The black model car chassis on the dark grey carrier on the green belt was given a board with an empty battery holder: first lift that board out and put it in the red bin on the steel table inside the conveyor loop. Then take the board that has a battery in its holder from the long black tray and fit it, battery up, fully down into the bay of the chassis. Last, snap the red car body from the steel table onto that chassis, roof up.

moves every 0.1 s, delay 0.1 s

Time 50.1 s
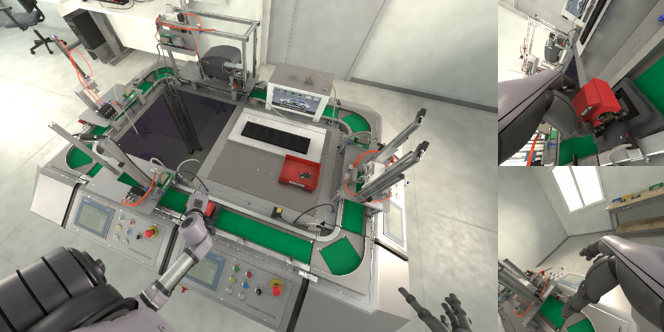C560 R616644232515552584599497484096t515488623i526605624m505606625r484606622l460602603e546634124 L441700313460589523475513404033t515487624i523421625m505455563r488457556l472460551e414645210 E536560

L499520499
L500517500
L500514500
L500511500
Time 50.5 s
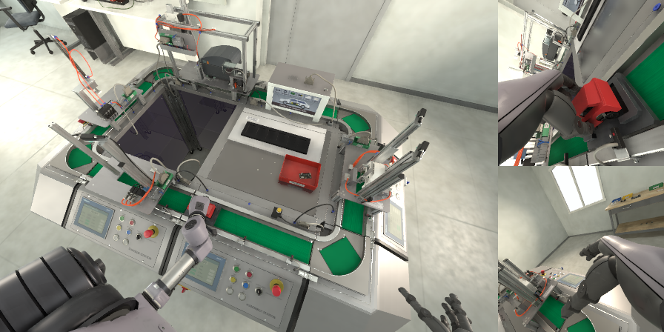C560 R616644232515552584599497484096t515488623i526605624m505606625r484606622l460602603e546634124 L441707313460589522476513404033t515487624i523421625m505455563r488457556l472460551e414645212 E536560

L500508500
L500506500
L500505500
L500505500
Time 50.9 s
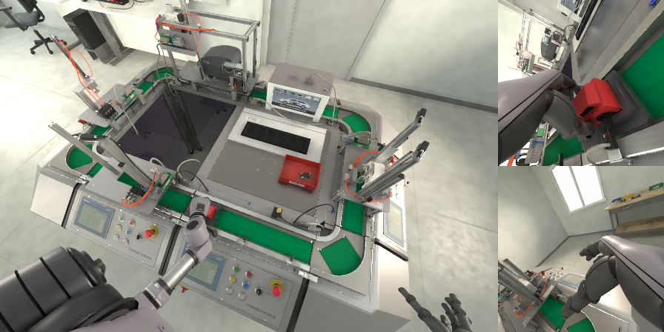C560 R616644232515552584599497484096t515488623i526605624m505606625r484606622l460602603e546634124 L441710313460589522476513404033t515487624i523421625m505455563r488457556l472460551e414646213 E536560

L500506499
L500507499
hold
hold
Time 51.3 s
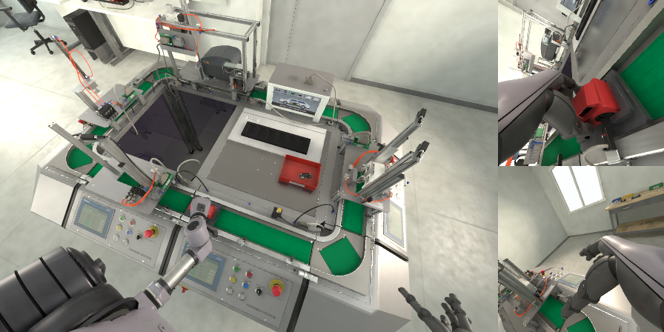C560 R616644232515552584599497484096t515488623i526605624m505606625r484606622l460602603e546634124 L441711313460589523476513404033t513486624i523421625m505455563r488457556l472460551e415646213 E536560

hold
hold
hold
L499503499t504482498i498518497
L499501499t501500500i500501500
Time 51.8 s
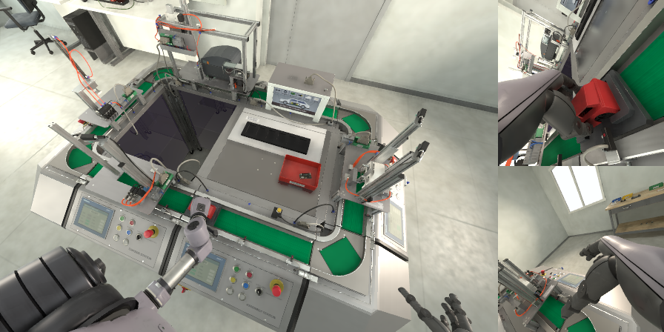C560 R616644232515552584599497484096t515488623i526605624m505606625r484606622l460602603e546634124 L441711313460589522476513404033t513486624i523421625m505455563r488457556l472460551e415646213 E536560

L499500499t500501500i500499500
hold
Lt500501500i500501500
L500499500i500499500
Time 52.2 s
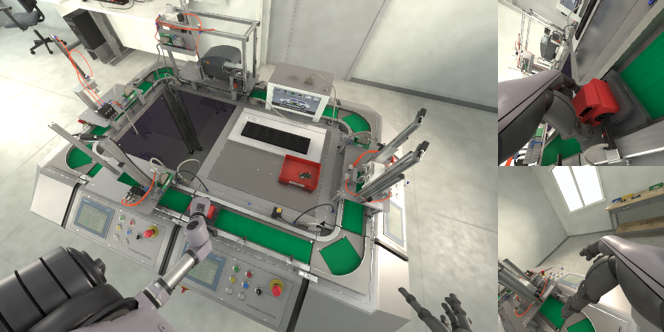C560 R616644232515552584599497484096t515488623i526605624m505606625r484606622l460602603e546634124 L441711313460589522476513404037t513489624i524418625m505455563r488457556l472460551e414646213 E536560

L500491499t500505500i500496500m500500501
L500481498t501509500i501491500m500501505r500502505l500501504
L498470494502500500500t502507500m500500506r500501505
L495465486504500500500t501503500i500497500m500500506r500501505l500501504
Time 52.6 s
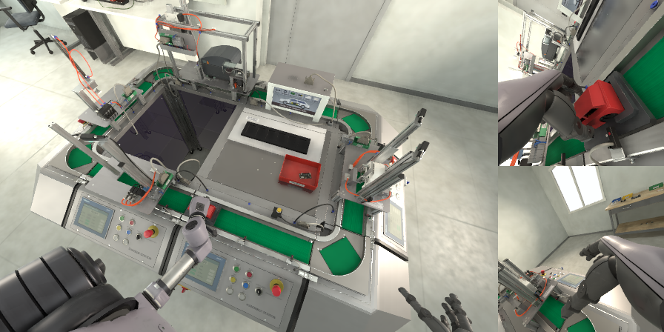C560 R616644232515552584599497484096t515488623i526605624m505606625r484606622l460602603e546634124 L441706312460589522476513404046t514495624i524412626m505456566r488459558l472461553e413644210 E536560

L491468474506500500500t501499500i500501500m500500506r500501505l500501504
L487473464508500501500i500502500m500501505r500501505l500501504
L486478461509500501500
L487482464509500501500m500500502l500501502
